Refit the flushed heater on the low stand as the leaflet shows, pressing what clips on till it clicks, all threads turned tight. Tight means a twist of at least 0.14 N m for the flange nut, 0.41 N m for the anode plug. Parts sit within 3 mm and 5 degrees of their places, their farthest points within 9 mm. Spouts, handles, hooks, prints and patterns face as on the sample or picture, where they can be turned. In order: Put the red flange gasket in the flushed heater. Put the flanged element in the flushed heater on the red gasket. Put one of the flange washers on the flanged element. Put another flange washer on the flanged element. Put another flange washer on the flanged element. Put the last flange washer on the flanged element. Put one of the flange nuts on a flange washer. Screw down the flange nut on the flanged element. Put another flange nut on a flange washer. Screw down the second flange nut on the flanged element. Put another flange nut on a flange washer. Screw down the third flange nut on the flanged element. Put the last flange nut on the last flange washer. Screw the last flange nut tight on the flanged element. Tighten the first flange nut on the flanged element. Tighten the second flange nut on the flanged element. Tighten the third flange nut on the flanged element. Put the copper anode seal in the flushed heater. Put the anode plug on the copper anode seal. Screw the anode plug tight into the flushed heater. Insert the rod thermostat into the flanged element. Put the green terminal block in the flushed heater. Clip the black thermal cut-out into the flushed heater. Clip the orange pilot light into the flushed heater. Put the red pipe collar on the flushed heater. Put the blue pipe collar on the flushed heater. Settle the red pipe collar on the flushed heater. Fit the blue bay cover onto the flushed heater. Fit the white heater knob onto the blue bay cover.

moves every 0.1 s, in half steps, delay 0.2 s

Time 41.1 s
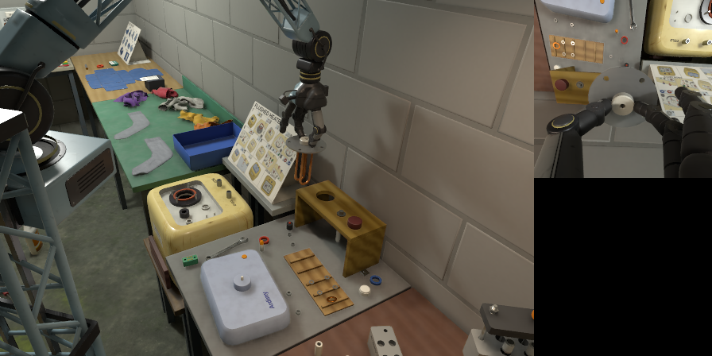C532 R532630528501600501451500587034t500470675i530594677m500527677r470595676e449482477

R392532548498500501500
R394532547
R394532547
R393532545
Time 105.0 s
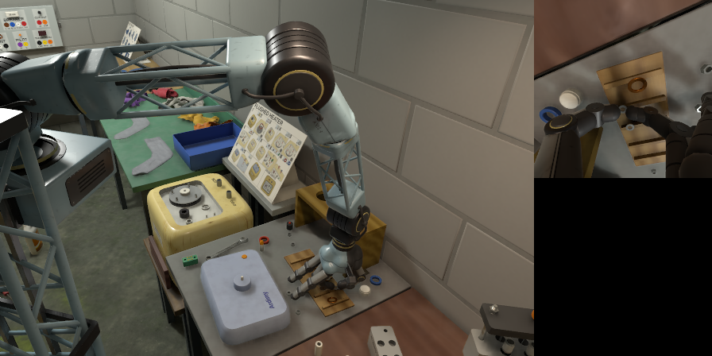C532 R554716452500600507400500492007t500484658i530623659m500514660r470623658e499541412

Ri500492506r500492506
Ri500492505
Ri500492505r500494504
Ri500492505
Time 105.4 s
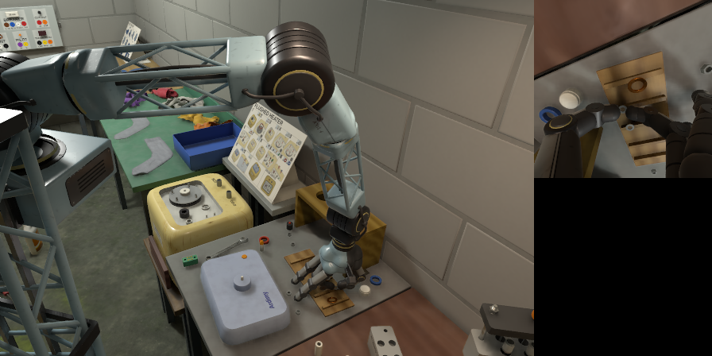C532 R554716452500600507400500492007t500484658i530613666m500514660r470613667e499542412

Ri500493504
R478508510
R478494510i500496502r500498501
R478474510
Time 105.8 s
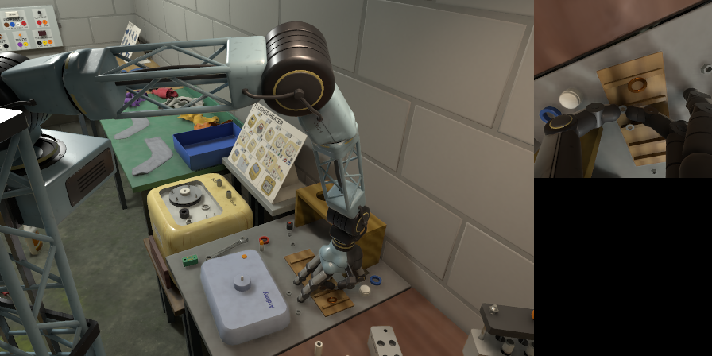C532 R554716452500600507400500492007t500484658i530604671m500514660r470607670e499541412

R478442514499504498500
R469420522497510499500r500498501
R450412541498518501500
R423420556498526501500
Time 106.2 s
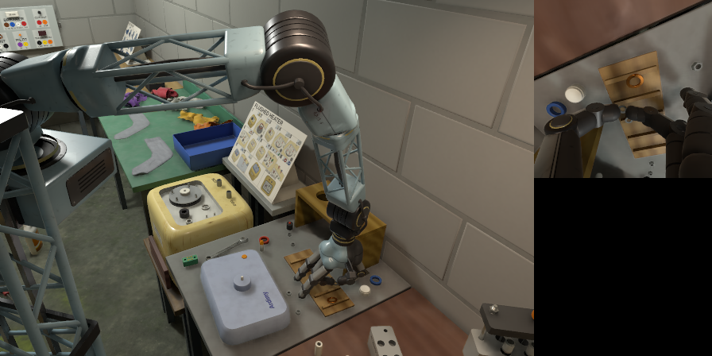C532 R554709452500600507400501494007t500484658i530601673m500514660r470605671e498535412

R399444574498530501500t500503498r500498501
R390470586496530502500
R393494591496530502500
R395508587498530501500r500498501
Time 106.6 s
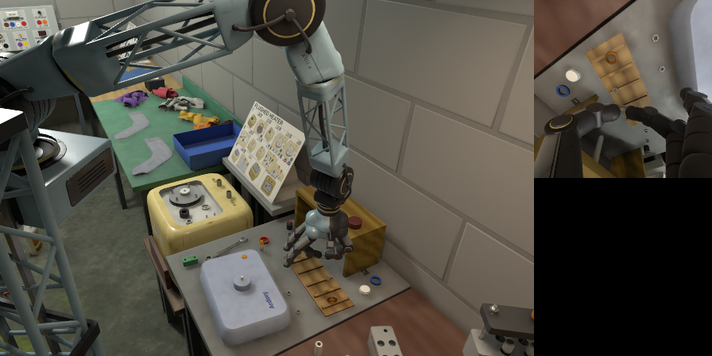C532 R541691461502600508401501512007t500484658i530601673m500514660r470604672e491514424

R397514582498528501500
R396514580497526499500
R398514579497526499500
R398516579498526501500
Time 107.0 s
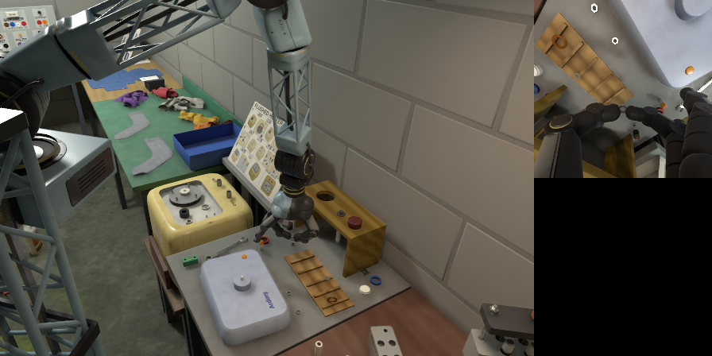C532 R521690478502600508406500534007t500484658i530601673m500514660r470602673e482507451

R399516581496526502500e509544525
R394516586496528502500e507546526
R383520594496528502500e506544527
R385518598498528501500e503542526
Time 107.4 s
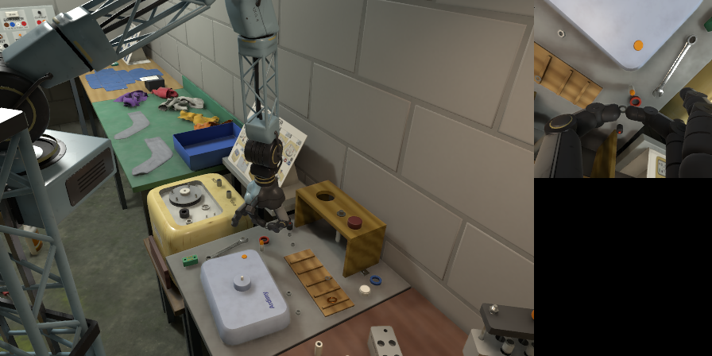C532 R502691493504600507415500552007t500484658i530601673m500514660r470601673e468507477

R395516595497530499500e507540517
R408510594499530498500e513532507
R409510600499526498500e513532507
R400512612500514500500e518532504
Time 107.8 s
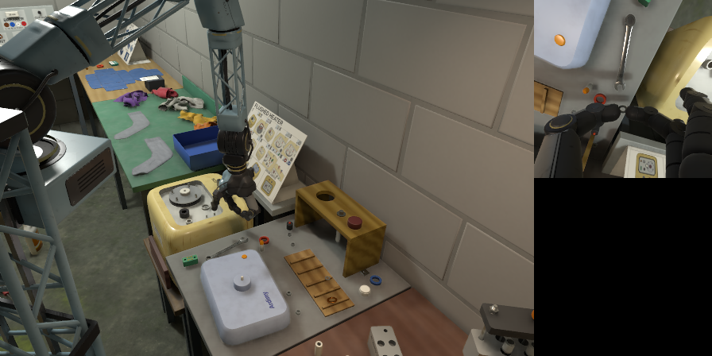C532 R481693512504600505428500569007t500484658i530601673m500514660r470601673e449509499

R404516608e530536497
R412514606e536534494
R415514606
R414514609
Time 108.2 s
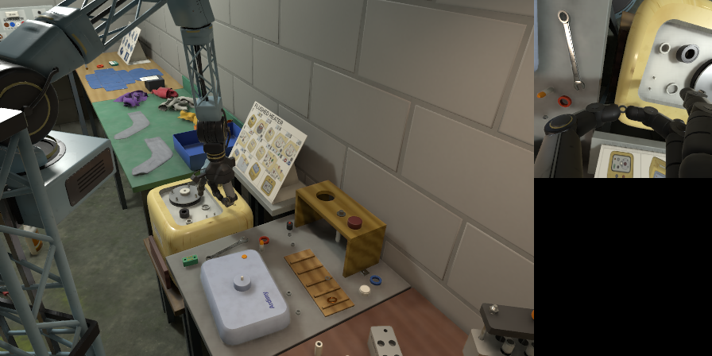C532 R463694534506600505437500578007t500484658i530600673m500514660r470601673e431512513

R414514609
R416514608
R418516609
R421520605
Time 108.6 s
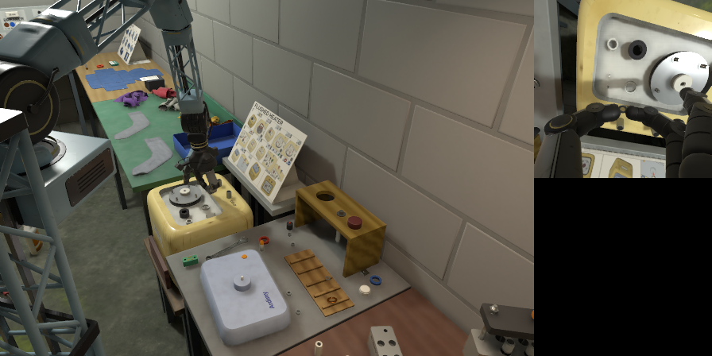C532 R446696556506600504437500578007t500484658i530600673m500514660r470601673e417518522

R426524598
R435528581
R451532561
R474536535
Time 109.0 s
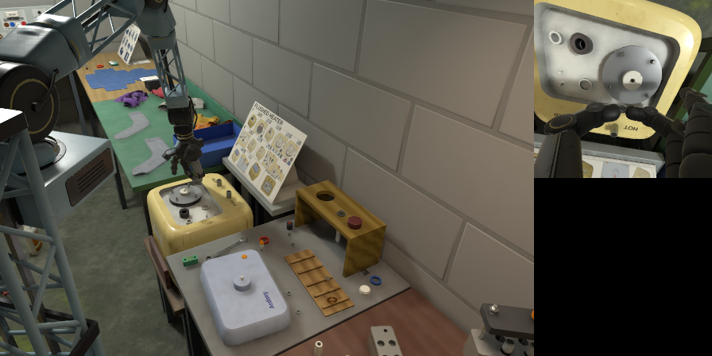C532 R430699577505600504437500578007t500484658i530600673m500514660r470601673e405527529

R489534513
R495522503
R496510502
hold
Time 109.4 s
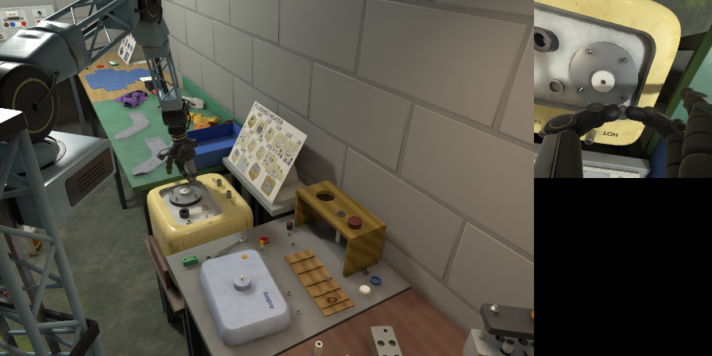C532 R424705586506600504437500578007t500484658i530600673m500514660r470601673e401535532

R498504501
hold
hold
R498508501
R500508500
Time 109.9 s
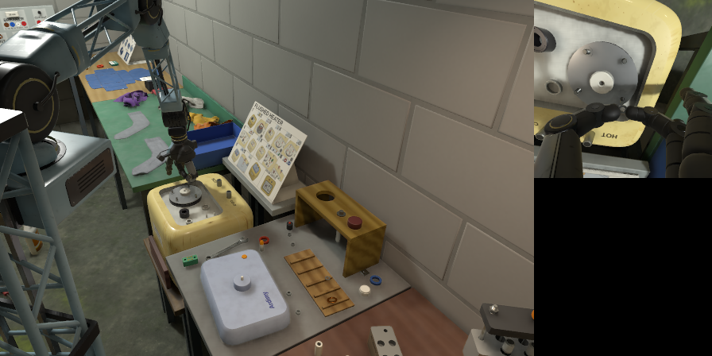C532 R424705586505600505437500578007t500484658i530600673m500514660r470601673e401536532

hold
hold
hold
R496512502
R498518501
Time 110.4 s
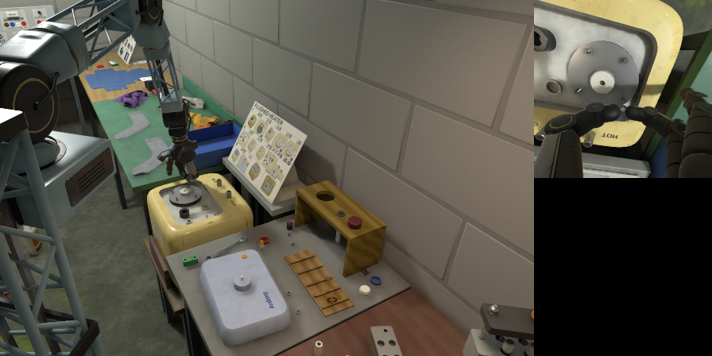C532 R424706586505600505437500578007t500484658i530600673m500514660r470601673e401536532

R497524499
R497524499
R497526499
R497524499
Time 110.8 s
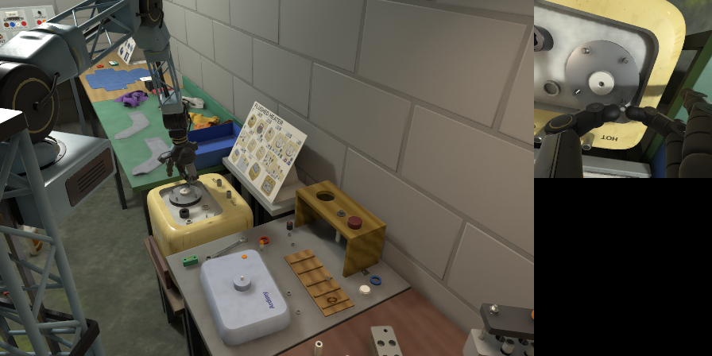C532 R424708586505600505437500578007t500484658i530600673m500514660r470601673e401538532

R498520501
R498516501t500502498m500497499r500499500
Rt500501500m500499500
Rt500499500m500501500r500501500
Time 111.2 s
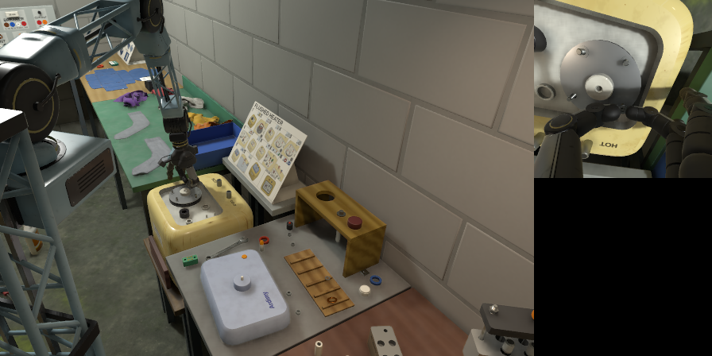C532 R424711586505600505437500578007t500484658i530600673m500514660r470601673e401541533

Rr500501500
Rt500498500m500501500
Rt500497500i500510494m500502500r500509494
Ri500517490r500515490
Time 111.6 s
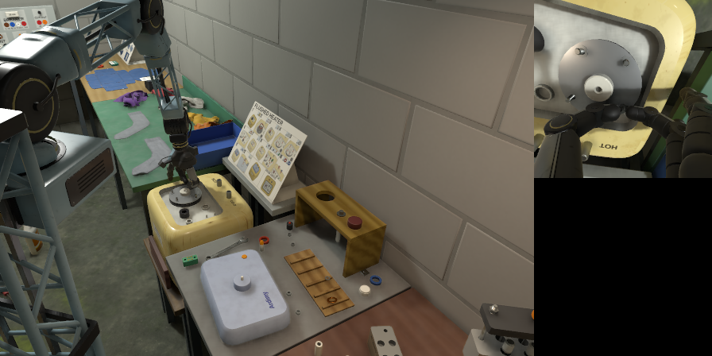C532 R424712586505600505437500578008t500483658i530600673m500515660r470602673e401542533

Ri500519488m500502500r500516489
Ri500514490r500514490
Ri500507494r500510492
Ri500504496
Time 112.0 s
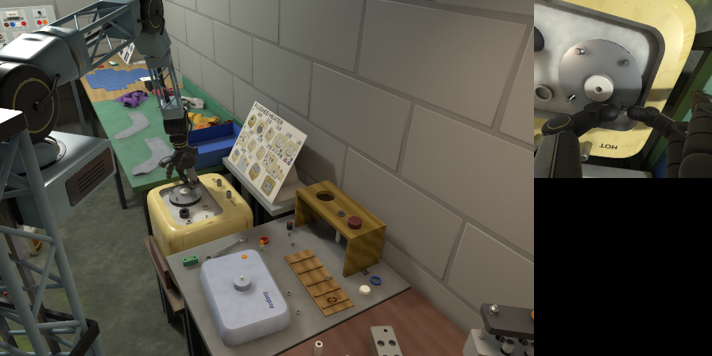C532 R424712586505600505437500578012t500481658i530616664m500516660r470614665e401542533

Ri500503497
Ri500505496r500502498
Ri500503497
Ri500504496
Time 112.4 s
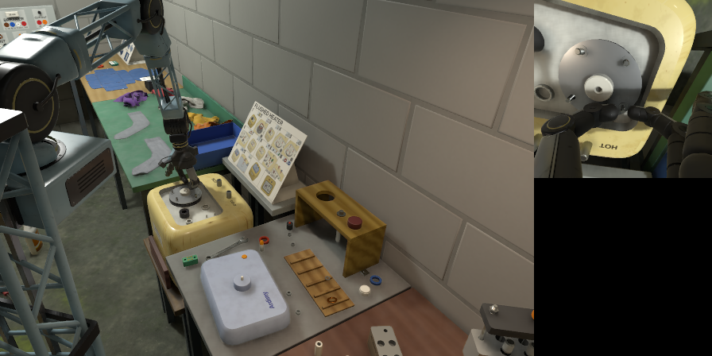C532 R424712586505600505437500578013t500481658i530620661m500517660r470623658e401542533

R496504502
R496490502
R503474496
R524464473
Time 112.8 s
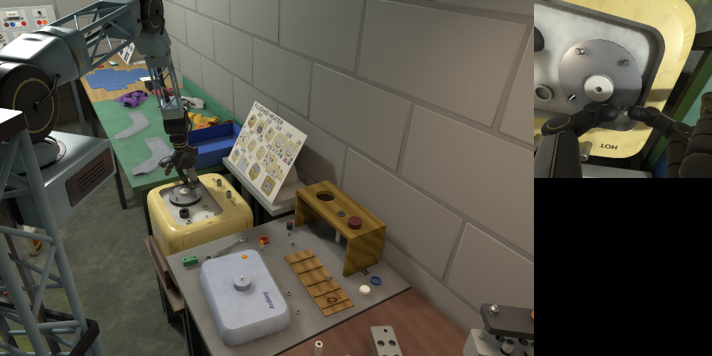C532 R424712586505600505437500578013t500481658i530624657m500517660r470624657e401542533

R549466448
R575478425
R588490411
R593500403
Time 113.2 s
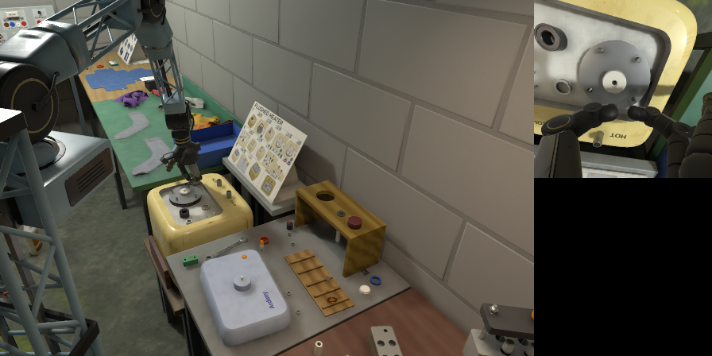C532 R429705581506600505437499578013t500481658i530625656m500517660r470625657e405533530

R593504403
R590506402
R591506404
R593506403
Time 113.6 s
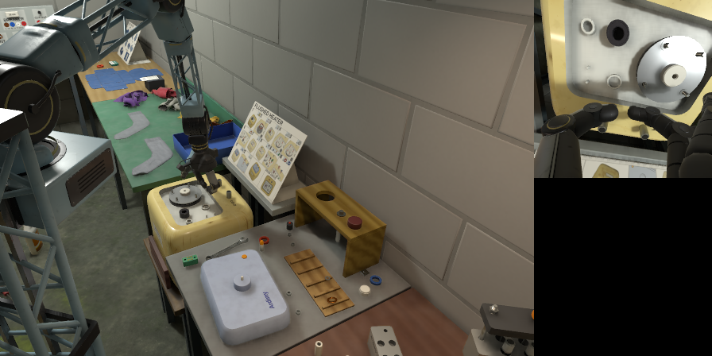C532 R449703561505600505437499578013t500481658i530625656m500517660r470625657e420525524

R593506403
R590508402
R589508405
R588508403498504501500
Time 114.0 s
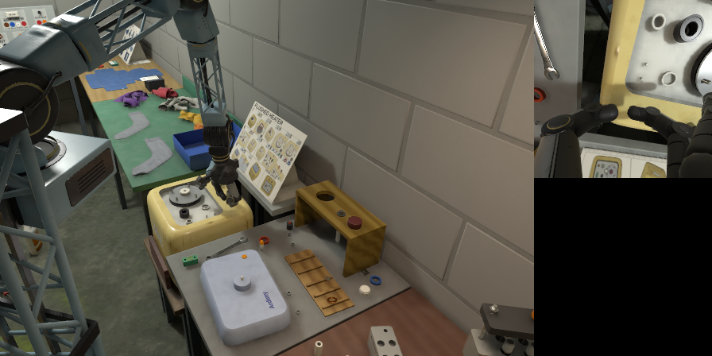C532 R470703541506600505437499578013t500481658i530625656m500517660r470625657e437522514

R588506406498506501500
R588506406497506499500
R588508406497506499500
R587510404497506499500
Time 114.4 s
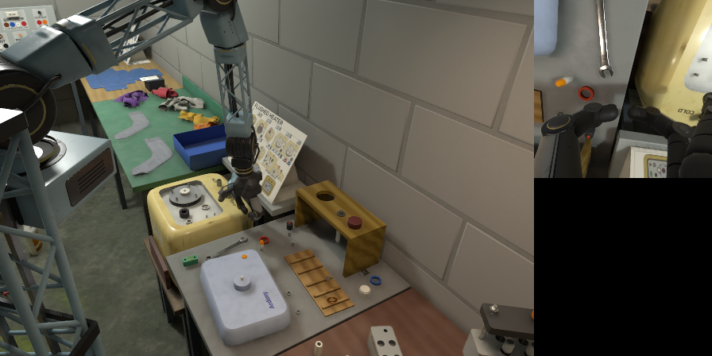C532 R490703521505600505439499579013t500481658i530625656m500517660r470625657e456520499

R589508405498506501500
R588508406498506501500
R587508409500506500500
R587508409499506498500
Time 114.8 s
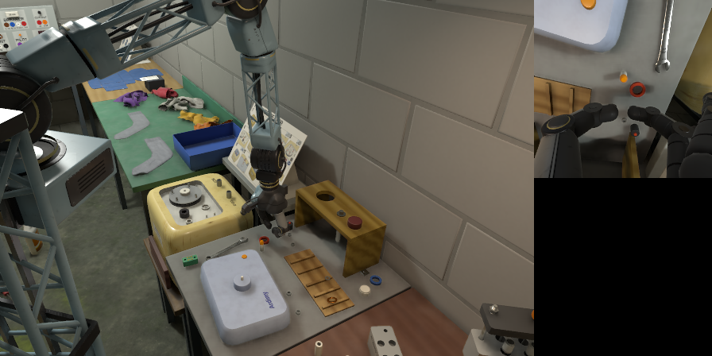C532 R511703500506600504443500582013t500481658i530625656m500517660r470625657e472520481

R587508409497506499500
R589512412497506499500
R584516417499506498500
R571522429
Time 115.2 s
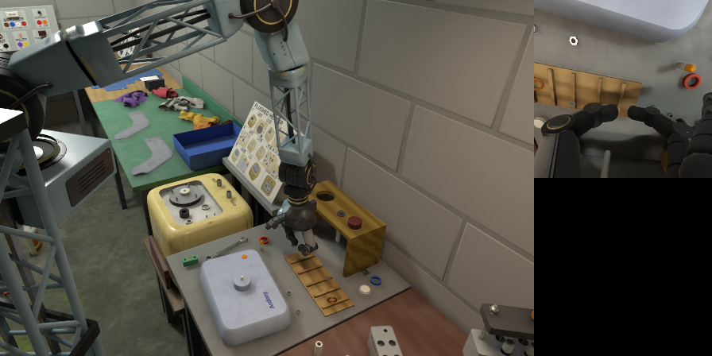C532 R531703480506600503447500585013t500481658i530625656m500517660r470625657e485521457

R551528447499502498500
R528532473
R511534494
R498524505
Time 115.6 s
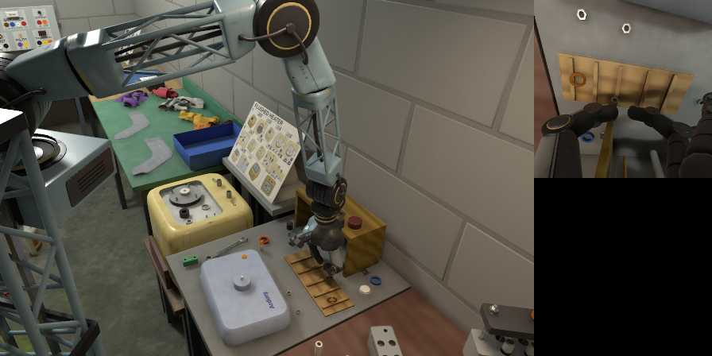C532 R547706463506600503450500587013t500481658i530625656m500517660r470625657e493527438

hold
R493506508
hold
hold
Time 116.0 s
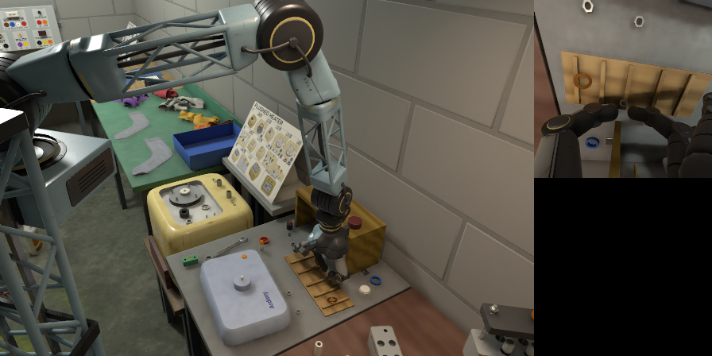C532 R550710461506600503450500587013t500481658i530625656m500517660r470625657e495531436

hold
R494504510
R492504511
R492504511
hold
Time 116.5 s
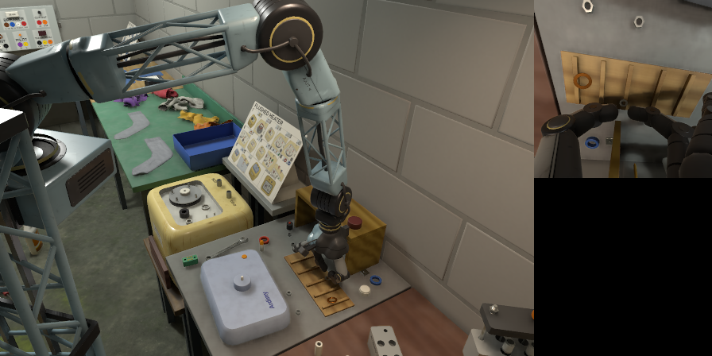C532 R550710461506600503450500587013t500481658i530625656m500517660r470625657e495531437

hold
R496514509
R496522509
R494528510
R494528510
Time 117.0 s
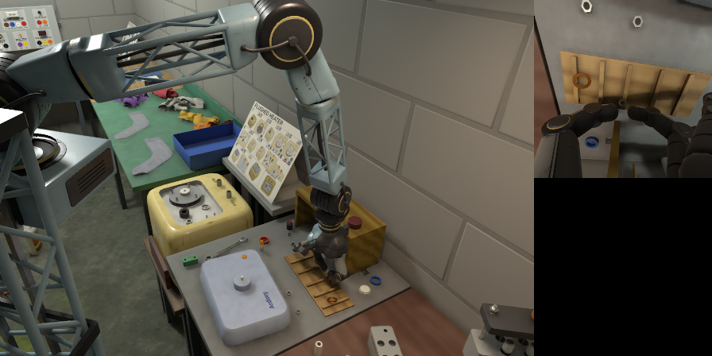C532 R549711462506600503450500587013t500481658i530625656m500517660r470625657e495531437

R494524510
R493518508
R495512507
hold
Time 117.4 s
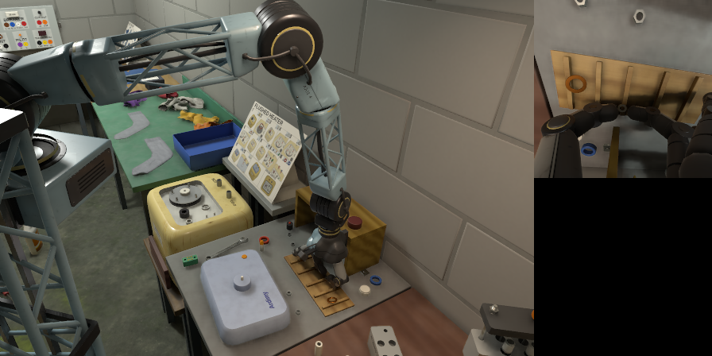C532 R549715462506600503450500587013t500481658i530625656m500517660r470625657e495535438

hold
R494504510t500502500m500498500
Rt500505500m500495500
hold
R493506508t500504500m500495500
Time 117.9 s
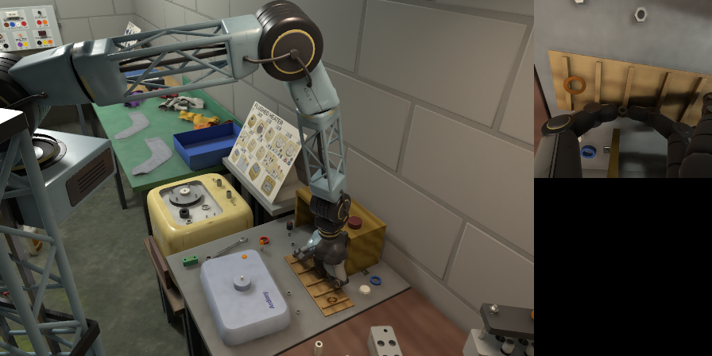C532 R550716462506600503450500587013t500481658i530625656m500517660r470625657e496536438

Rt500499500m500499500
Rt500500499i500498502m500497498r500498502
Rt500501498i500493506m500496497r500494505
Rr500493506
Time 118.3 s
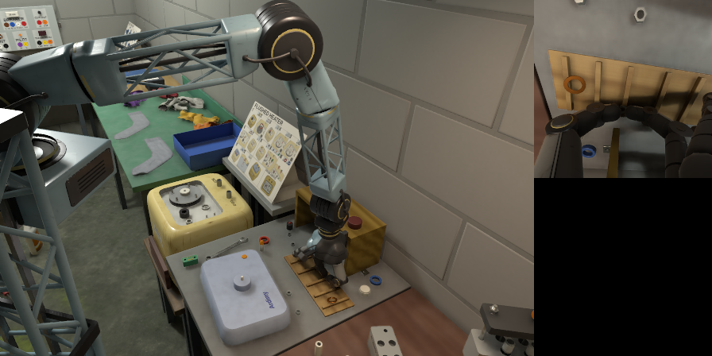C532 R550716462506600503450500587006t500484658i530625656m500513660r470625657e496536438

Rt500503499i500492506m500496498r500492506
Ri500492506m500496499r500492506
Ri500492506r500492506
Rt500502499i500492506r500492505
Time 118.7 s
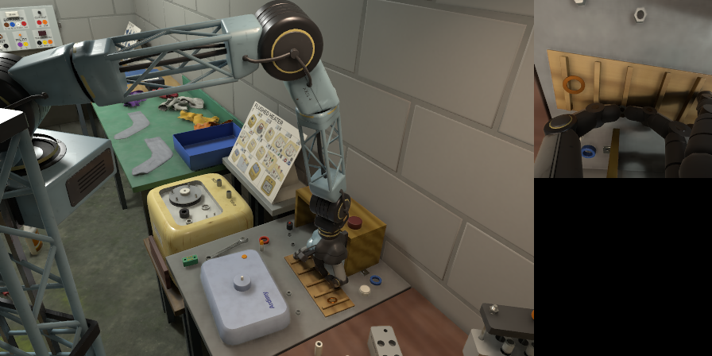C532 R549716462506600503450500587005t500484657i530619662m500512659r470618662e496536438

Ri500492506r500492505
R495508507499498498500i500492505r500492505
Ri500492505r500493504
R494506506i500492505r500493504
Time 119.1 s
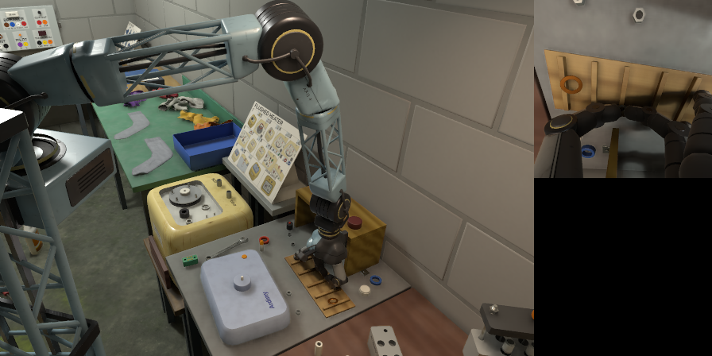C532 R549716462506600503450500587005t500484657i530615665m500512660r470610668e496536437

R494492506i500492505r500493504
R488478511i500492505
R466468534499502498500i500492505
R439470559500504500500
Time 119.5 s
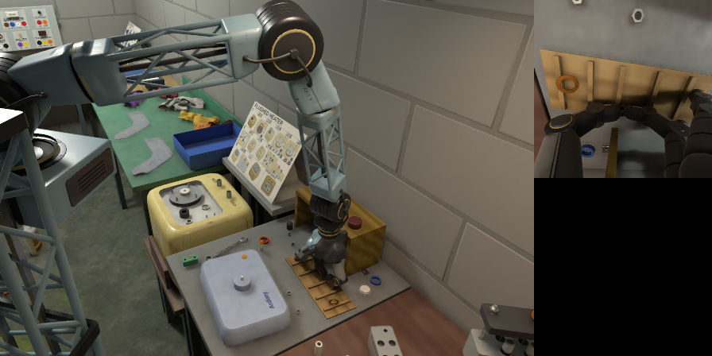C532 R549715462506600504450499587005t500484657i530609668m500512660r470603672e496535437

R416476583500506500500
R403484593500506500500
R394490597499506503500
R394494597499506503500
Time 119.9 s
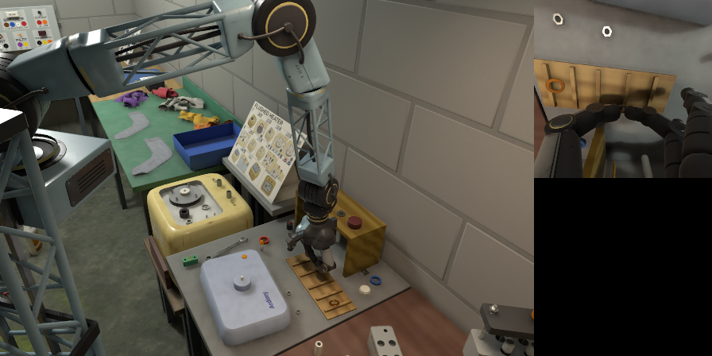C532 R539707471506600505454498589005t500484657i530601673m500512660r470600674e491526447

R393496596501508502500
R395498595501508502500
R393496596501508502500
R394496593501506502500
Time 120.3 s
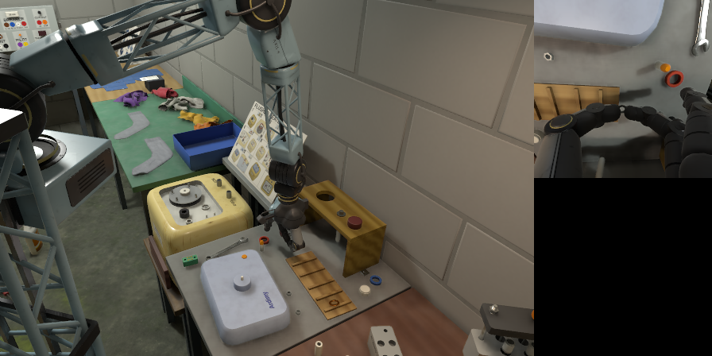C532 R519704490506600506459497591004t500484657i530601673m500512660r470600674e479521470

R394496593501506502500
R394498593501508502500
R394496593501508502500
R394496593501508502500
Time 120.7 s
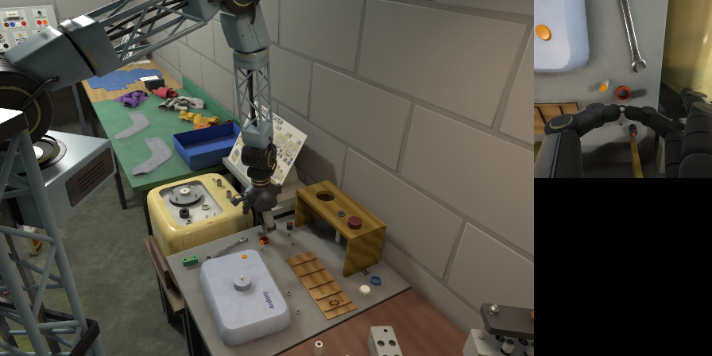C532 R499702509505600508464495593004t500484657i530601673m500512660r470600674e464518489

R394494593503508501500
R395496592503506501500
R395496592501506502500
R395496592501508502500
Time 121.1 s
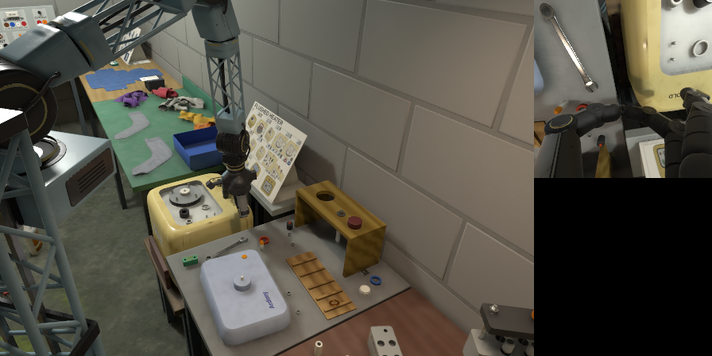C532 R478700528505599509471493595004t500484657i530601673m500512660r470600674e446517505

R395496592503508501500
R397498591503508501500
R398506588503508501500
R405514584503508501500
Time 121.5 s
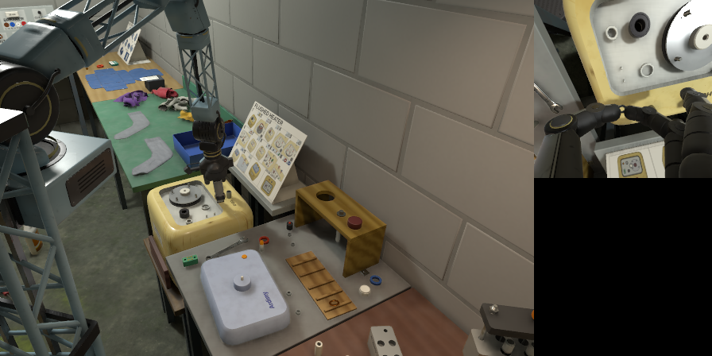C532 R458697547505599511476490597004t500484657i530601673m500512660r470600674e427517517

R420526569501506502500
R439536552500506500500
R465540531
R482538512
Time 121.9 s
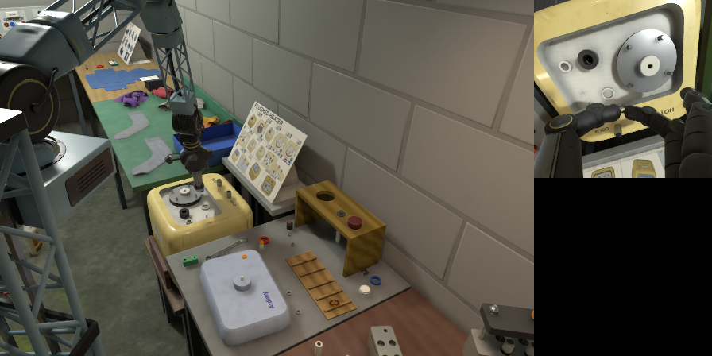C532 R439699564505599513482489598004t500484657i530601673m500512660r470600674e409521526

R494526501
R497512499501500502500
hold
hold
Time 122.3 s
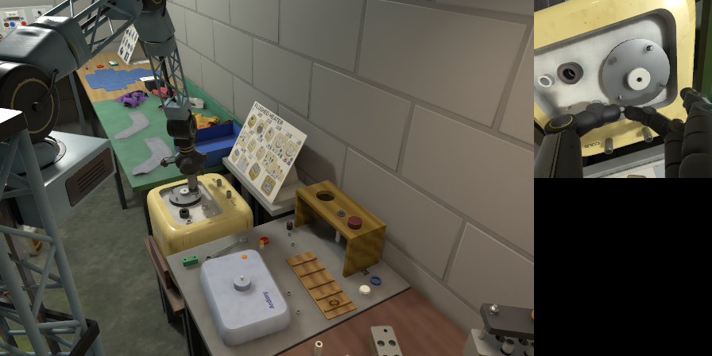C532 R435705568505599513483488598004t500484657i530601673m500512660r470600674e405527529

hold
hold
R495508498
R495510498
R495510498
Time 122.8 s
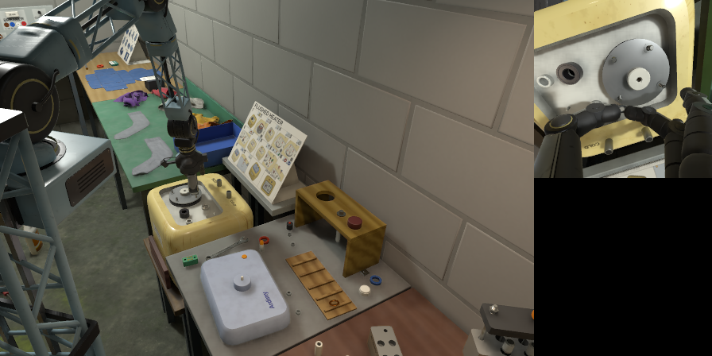C532 R435705568505599514483487598004t500484657i530601673m500512660r470600674e406527529

hold
hold
R496512500
R496518500
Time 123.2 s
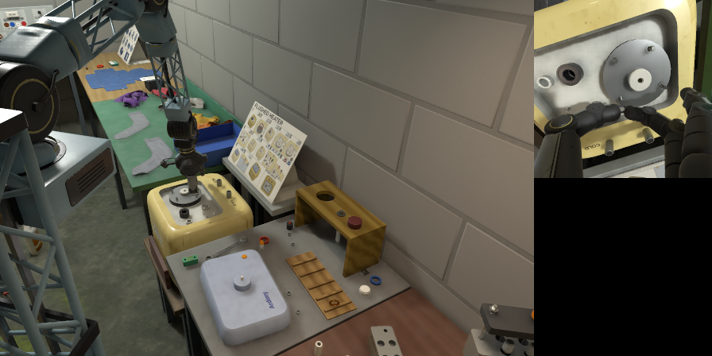C532 R434705567505599514483487598004t500484657i530601673m500512660r470600674e406528529

R496524500
R496526502
R496526500
R496526500
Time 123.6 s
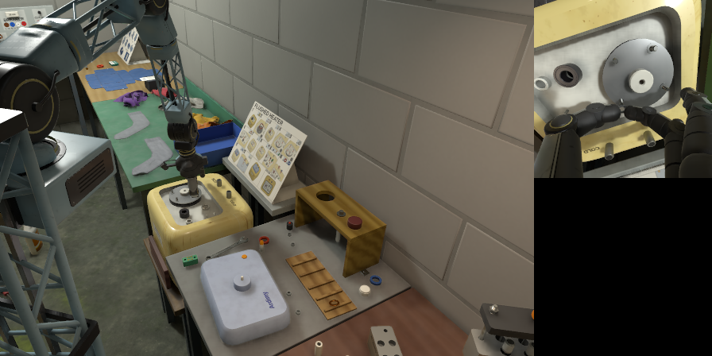C532 R434708568505599514483487598004t500484657i530601673m500512660r470600674e406529529

R496522500
R496516500i500499500m500497498
R496512500t500501500m500499500
Rt500499500i500501500m500501500
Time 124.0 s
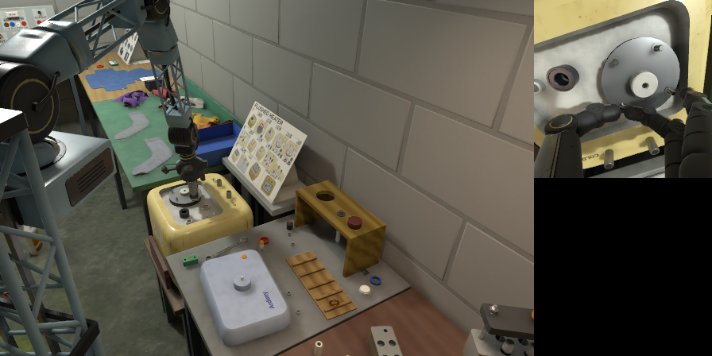C532 R434712568505599513483487598004t500484657i530601673m500512660r470600674e406533530

Ri500501500
Rt500498500m500502500
Rt500498500m500502500
Rt500497500i500504498m500504500r500504498
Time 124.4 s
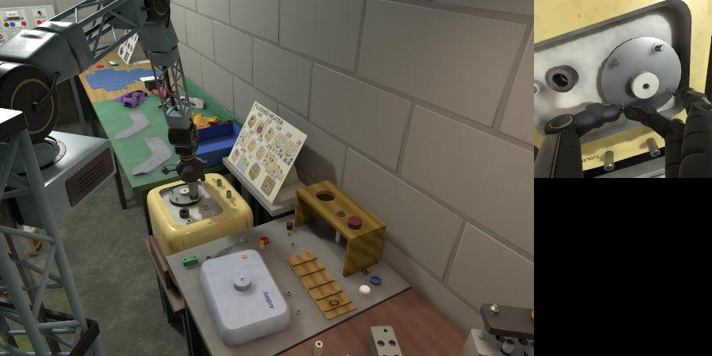C532 R434712568505599513483487598006t500484657i530602673m500513660r470600674e406534530

Rt500498500i500513492r500514492
Ri500515490r500518489
Ri500514490r500516489
Ri500512491r500511491
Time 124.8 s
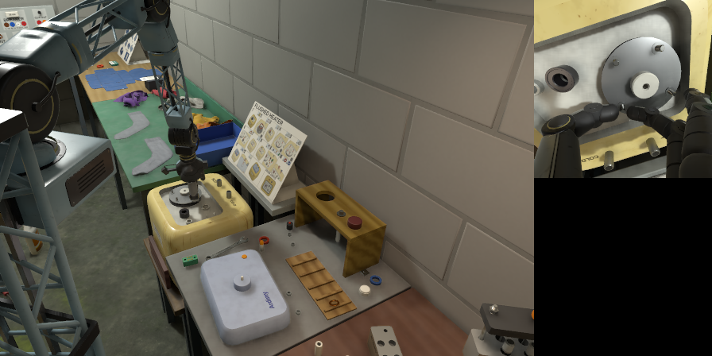C532 R434712567505599514483487598012t500481657i530609669m500516660r470608670e406534530

Ri500509493
hold
hold
R497490499i500501499
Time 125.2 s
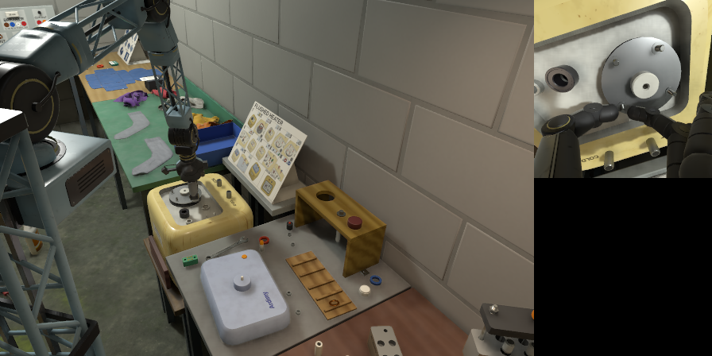C532 R434712568505599514483487598012t500481657i530623658m500517660r470618663e406534530

R500474496
R515462473
R533464443
R554472415
